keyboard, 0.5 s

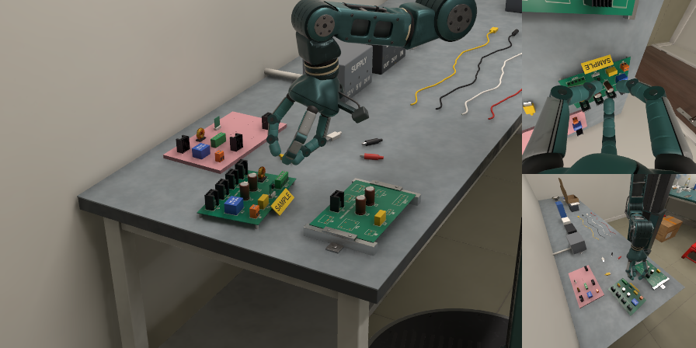R 22 663 1328, -45 85 -26, -74 -52 -42, 26, tips 0 -21 152, 19 11 153, -18 11 153. Base. Camera 763, -2 47 88, 100 4 0

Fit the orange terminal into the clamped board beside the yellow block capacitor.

> a79 f1 w84 i28 q47 l6 x1
